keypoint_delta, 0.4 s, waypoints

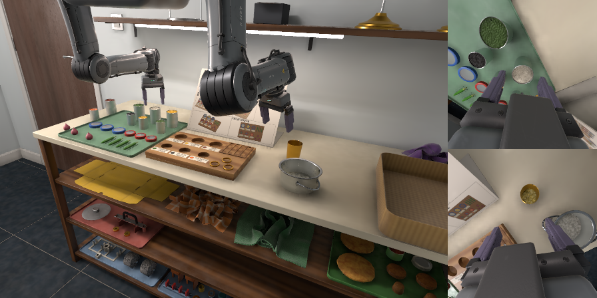R 200 331 910, 25 94 23, 66 0 -75, 94. L -324 378 1290, 0 100 0, 92 0 38, 70. Base. Camera 1289, 1 43 90, 100 -3 0

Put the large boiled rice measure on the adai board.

R501500500500499499500499499 L502539498501501499501501500
